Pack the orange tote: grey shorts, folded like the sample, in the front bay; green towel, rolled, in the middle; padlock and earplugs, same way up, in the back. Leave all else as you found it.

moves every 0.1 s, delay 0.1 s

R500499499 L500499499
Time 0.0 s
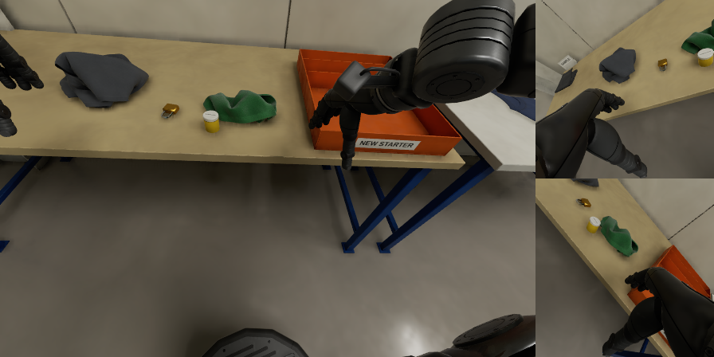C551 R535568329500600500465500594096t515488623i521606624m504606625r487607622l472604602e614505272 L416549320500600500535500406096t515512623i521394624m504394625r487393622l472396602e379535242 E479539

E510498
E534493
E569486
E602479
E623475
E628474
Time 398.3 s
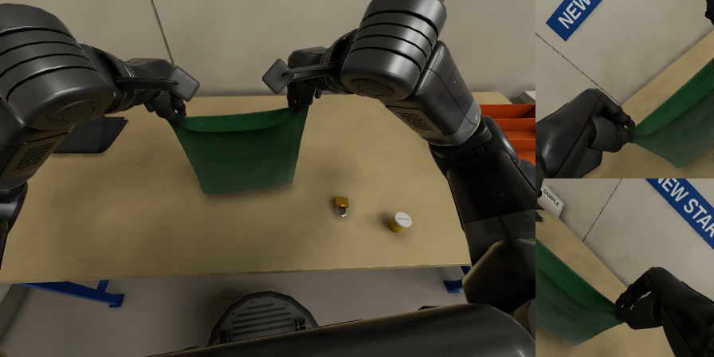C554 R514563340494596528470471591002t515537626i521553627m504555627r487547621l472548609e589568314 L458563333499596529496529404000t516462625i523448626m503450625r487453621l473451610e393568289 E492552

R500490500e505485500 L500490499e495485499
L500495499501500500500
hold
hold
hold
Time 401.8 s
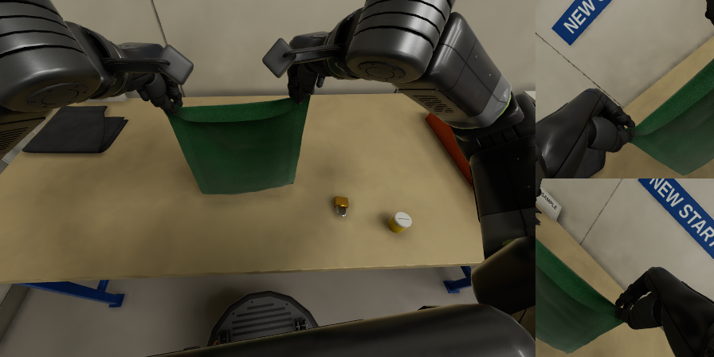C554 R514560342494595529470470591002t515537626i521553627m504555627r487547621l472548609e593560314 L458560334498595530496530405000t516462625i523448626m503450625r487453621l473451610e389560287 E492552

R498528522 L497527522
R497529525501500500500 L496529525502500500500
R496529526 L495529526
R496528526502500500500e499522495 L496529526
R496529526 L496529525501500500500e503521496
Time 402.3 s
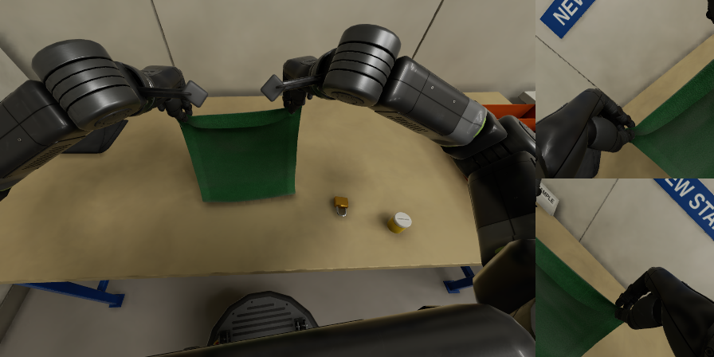C554 R513574353493595530470469590002t515537626i521553627m504555627r487547621l472548609e596568310 L457574346498595531496531405000t516462625i523448626m503450625r487453621l473451610e387568284 E492552

R496530526502500501500 L496530525502500501500
R497530525 L496530525
R497530524502500501500 L497530525502500500500
R496530524 L497531525
R496530525502500500500 L496530525502500500500
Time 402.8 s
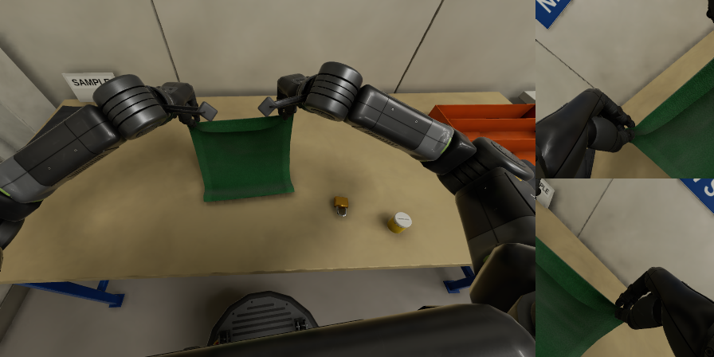C554 R511590367493594532471467590002t515537626i521553627m504555627r487547621l472548609e594578308 L455590359498594533495533406000t516462625i523448626m503450625r487453621l473451610e389577282 E492552

R496530525 L496530525
R497530525502500500500 L497530524502500500500
R497530524502500501500 L497530524502500500500
R497530524503500501500e491510500 L497531524503500500500e509510502
R496531524 L496531525503500500500
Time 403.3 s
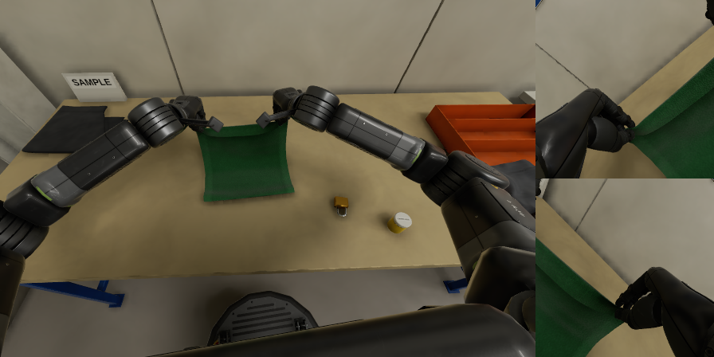C554 R509606380493594534471465589002t515537626i521553627m504555627r487547621l472548609e590585307 L453606373498594535495535406000t516462625i523448626m503450625r487453621l473451610e393584282 E492552

R497530525503500500500 L496530524503500500500
R496531524503500500500 L496531524503500500500
R497530523504500501500 L497530523504500500500
R497528522504500501500 L497529522504500501500
R497526520504500501500 L497526520503500501500
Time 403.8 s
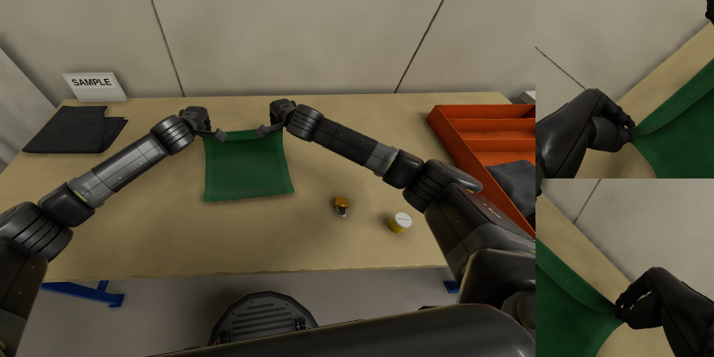C554 R507622393492592539470461587002t515537626i521554627m504555627r487547621l472548609e583590307 L451622385498592539495539408000t516462625i523448626m503450625r487453621l473451610e399590283 E492552

R498520516 L498520516503500500500
R498514511502500501500 L498513511
R499506505 L499506505502499500500
L500501501
hold
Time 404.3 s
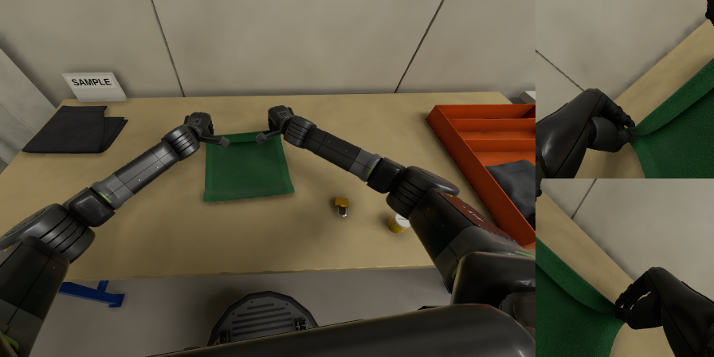C554 R506632401491590542471457586002t515538625i522554627m504555627r487547621l472548609e577594307 L450632393497590543495543410000t516462625i523448626m503450625r487453621l473451610e405594285 E492552

hold
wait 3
R500498500
hold
hold
hold
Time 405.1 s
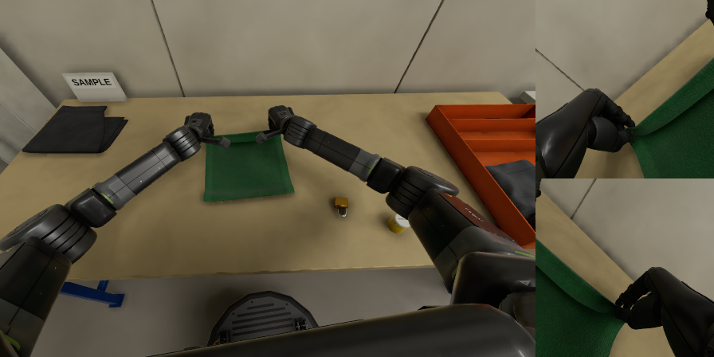C554 R506632401491590542471457585002t515538625i522554627m504555627r487547621l472548609e577594307 L450632393497590543495543410000t516462625i523448626m503450625r487453621l473451610e406594285 E492552

R501493495 L500493496
R502487491 L501486491
R503479486499500499500e512491501 L502478486499501500500e487490498
R503473481e514489502 L503473481498501500500e485487498
R503468478499500499500e515488501 L502469479498500500500e484487497
R503468476e515489500 L503467477498500500500
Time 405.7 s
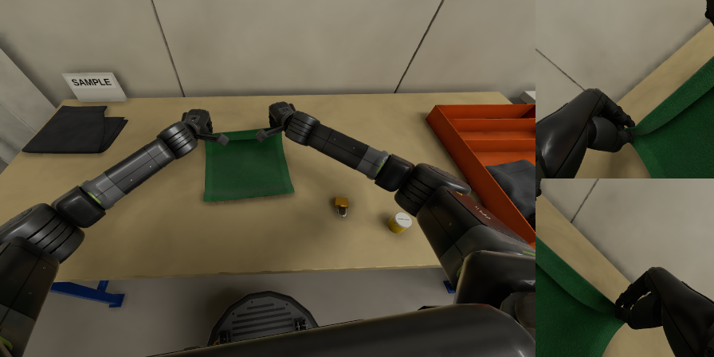C554 R507625396492591542471458586002t515538625i522554627m504555627r487547621l472548609e582592307 L451625388497591542494542410000t516462625i523448626m503450625r487453621l473451610e401591283 E492552

R504466476498501499500 L504466475
R504467475 L504466475498500500500
R503466474498500500500 L503467474498500500500
R504467474498499500500 L503467474498500499500
R504467473497500499500 L503468474498500499500
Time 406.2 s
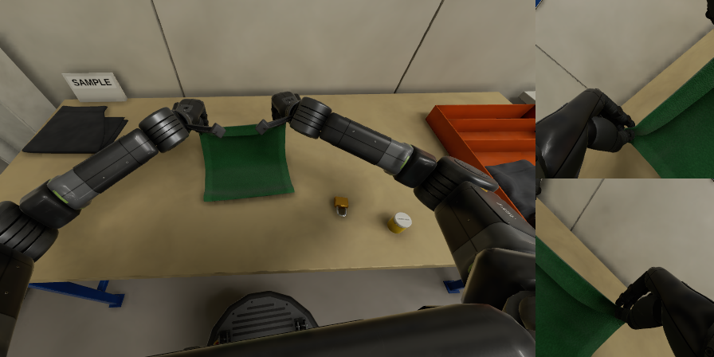C554 R509609384493592540471460587002t515538625i522554627m504555627r487547621l472548609e589587307 L453608376497592540495540408000t516462625i523448626m503450625r487453621l473451610e394586282 E492552

R504467473 L504467474497500500500e491484501
R503467473498500500500 L504468473
R504469473498500500500e508484503 L504467472498500500500
R504469472498500500500 L504469472498500500500
R504469472498500499500 L504469472498500500500
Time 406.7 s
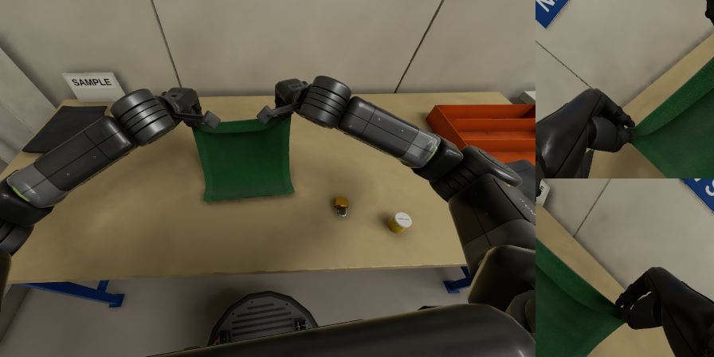C554 R510592370493593536471463588002t515537625i522554627m504555627r487547621l472548609e594580308 L454592363498593537495537407000t516462625i523448626m503450625r487453621l473451610e390579281 E492552

R504469471498500499500 L504469471498500500500
R504469471498500500500 L504470471498500499500
R504471470498499500500 L504470470e497484503
R504471470 L504471470498500500500e498482505
R504472469499500499500 L504472469e500482506
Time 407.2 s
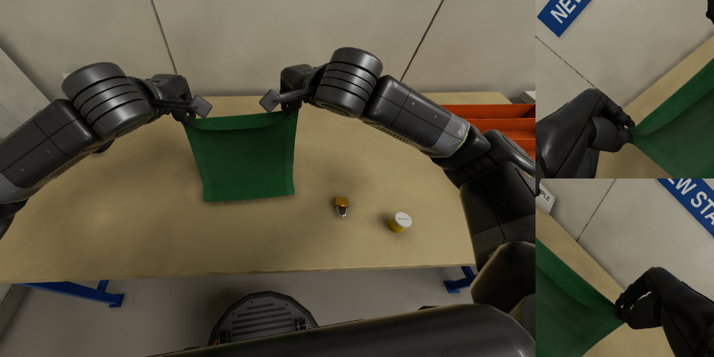C554 R512577356493594533470466589002t515537626i522554627m504555627r487547621l472548609e595573309 L456577348498594534495534406000t516462625i523448626m503450625r487453621l473451610e388572283 E492552

R504473469 L505473469e500483506
R504473471499500500500 L504473471499500500500e502483507
R503474475e497481506 L504474475e501478505
R503479481499500500500e500478504 L503479481e497474502
R502483486e503476502 L502483486e495473499
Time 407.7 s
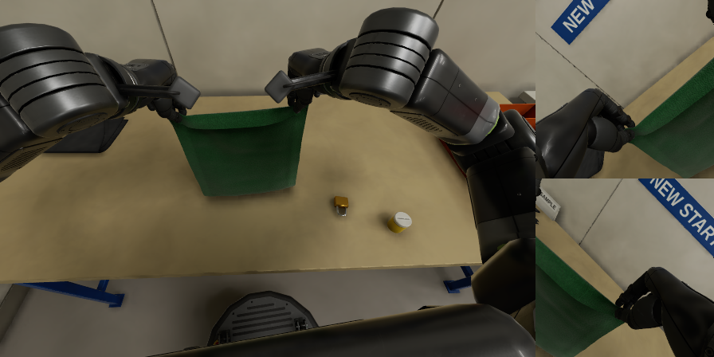C554 R514564342493594532470467590002t515537626i522554627m504555627r487547621l472548609e594565312 L458564334498595533495533406000t516462625i523448626m503450625r487453621l473451610e388563286 E492552

R501492492e503485500 L501491492e495485499
hold
R500499499
hold
hold
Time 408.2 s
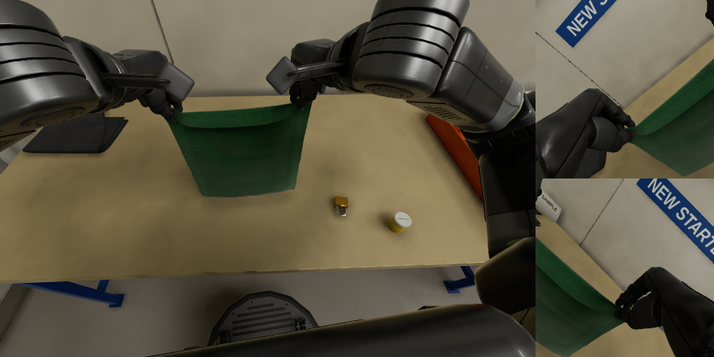C554 R515560338493595532470468590002t515537626i521554627m504555627r487547621l472548609e595558313 L459560330498595532495532405000t516462625i523448626m503450625r487453621l473451610e387556286 E492552

hold
hold
hold
hold
hold
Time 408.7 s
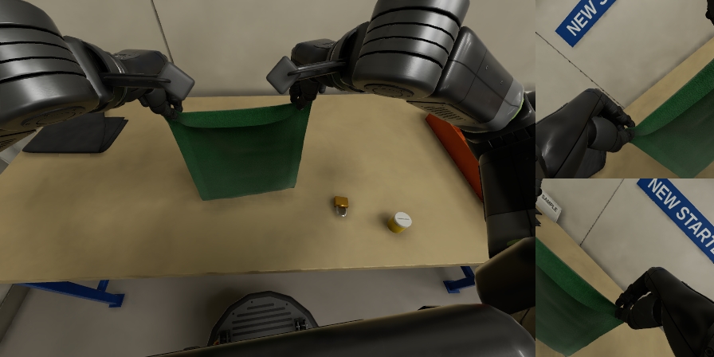C554 R515560338493595532470468590002t515537626i521554627m504555627r487547621l472548609e595558313 L459560331498595532495532405000t516462625i523448626m503450625r487453621l473451610e387556286 E492552

hold
hold
hold
hold
hold
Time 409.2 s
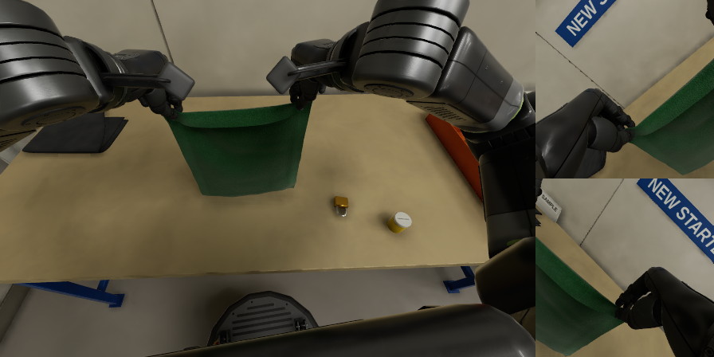C554 R515560338493595532470468590002t515537626i521554627m504555627r487547621l472548609e595558313 L459560331498595532495532405000t516462625i523448626m503450625r487453621l473451610e387556286 E492552

R500502499 L500502499
R500505500 L500506499
R500510502 L499511501
R500512504 L499513504
R499513508 L499513509
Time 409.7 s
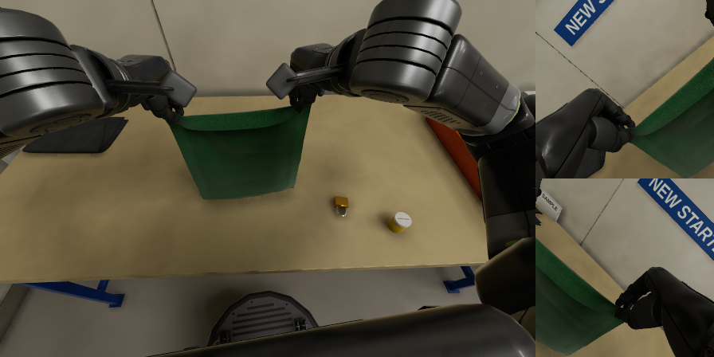C554 R515562339493595532470468590002t515537626i521554627m504555627r487547621l472548609e595560312 L459562331498595532495532405000t516462625i523448626m503450625r487453621l473451610e386557285 E492552

R499512513 L498512513
R498510516 L498510516
R498508517 L498508516
R497506517 L497507517
R497506517500500500500 L497506517
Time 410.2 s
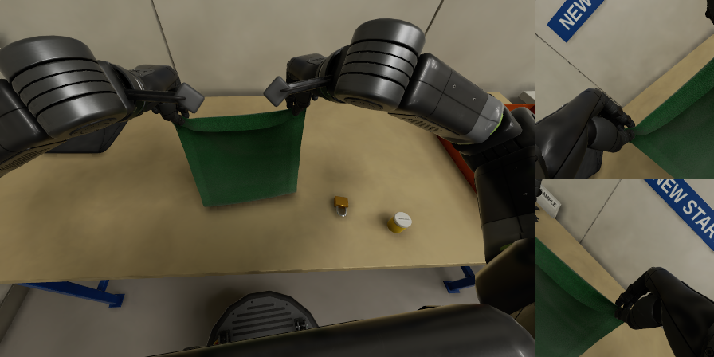C554 R514569345493595532470468590002t515537626i521554627m504555627r487547621l472548609e596564311 L458569338498595532495532405000t516462625i523448626m503450625r487453621l473451610e386562284 E492552

R498506517 L497506517
R498507517 L498507517
R498507516 L498507515
R498507514 L498507513
R499505510 L498505511
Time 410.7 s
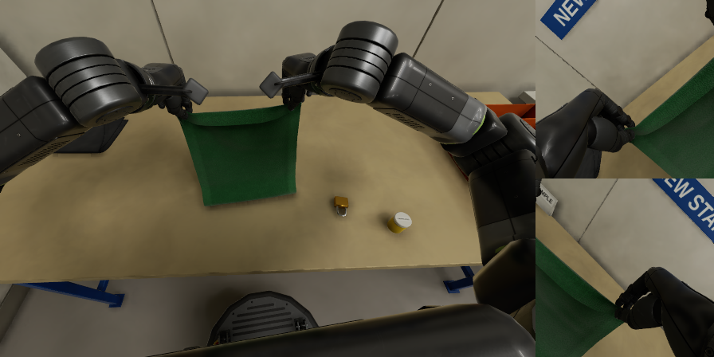C554 R513573355494595531470468590002t515537626i521554627m504555627r487547621l472548609e595567311 L457573347498595532495532405000t516462625i523448626m503450625r487453621l473451610e387565284 E492552

R499503506 L499503507
R500501503 L499501503
hold
L500499499
hold
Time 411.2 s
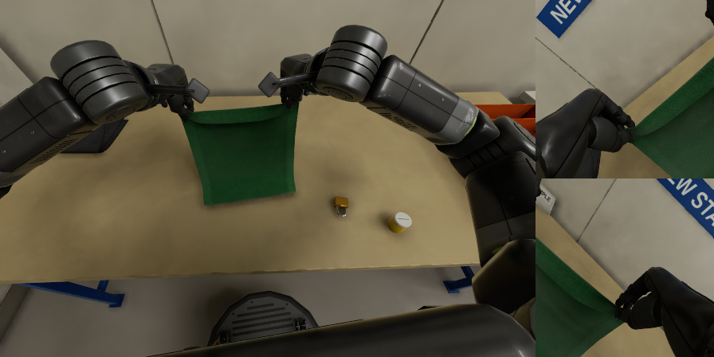C554 R512575358493595531470468590002t515537626i522554627m504555627r487547621l472548609e595568311 L456575351498595532495532405000t516462625i523448626m503450625r487453621l473451610e387566284 E492552

hold
hold
hold
hold
hold
